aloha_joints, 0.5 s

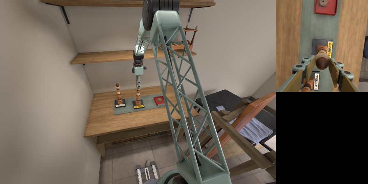R joints 0 46 86 0 48 94, 908 -3 323, 0 0 -100, -100 7 0, 44. Torso joints 334. Base. Camera 64 191 934, 76 -17 -63, -22 -98 0
[0.002, 0.800, 1.502, -0.004, 0.838, 1.640, 0.25, 0.334, 0.000, 0.000, 0.000]

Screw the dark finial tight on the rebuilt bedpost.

[0.003, 0.802, 1.498, -0.003, 0.844, 0.811, 0.25, 0.334, 0.000, 0.000, 0.000]
